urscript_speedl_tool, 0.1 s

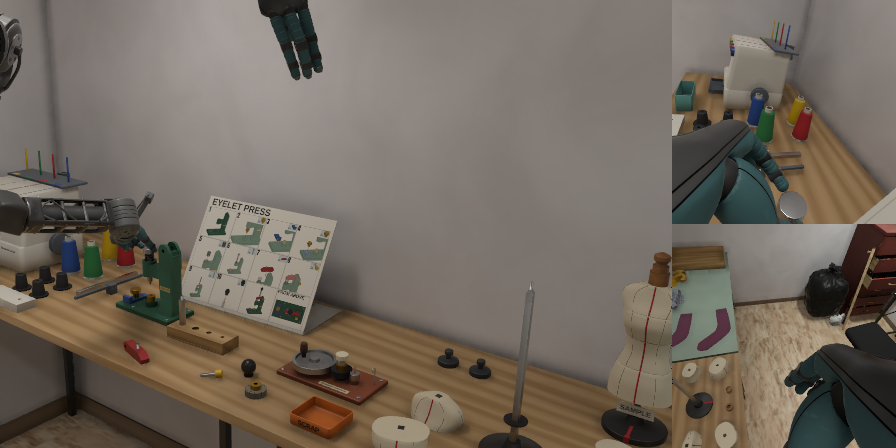R -50 59 1094, 22 88 42, 35 33 -88, 96, tips 15 -12 123, 21 106 124, 4 106 125, -13 107 122. L -472 603 1777, 42 71 56, 81 -2 -58, 20, tips 15 -22 124, 15 -69 125, 7 -45 63, -10 -43 56. Base. Camera 784, 1 28 96, 100 -3 0

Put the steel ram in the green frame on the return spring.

speedl(in_tool([0.000, 0.000, 0.000, 0.00, 0.00, 0.00]), a=5) # right
rq_move(0) # right
set_thumb([0.000, 0.000, 0.000]) # right
set_index([0.000, 0.000, 0.000]) # right
set_middle([0.000, 0.000, 0.000]) # right
set_ring([0.000, 0.000, 0.000]) # right
speedl(in_tool([-0.044, 0.051, -0.076, -0.22, -0.82, 0.74]), a=5) # left
rq_move(178) # left
set_thumb([0.000, -0.014, 0.000]) # left
set_index([0.000, 0.000, 0.000]) # left
set_middle([0.000, 0.000, 0.000]) # left
set_ring([0.000, -0.008, 0.014]) # left
set_base([0.000, 0.000, 0.00])
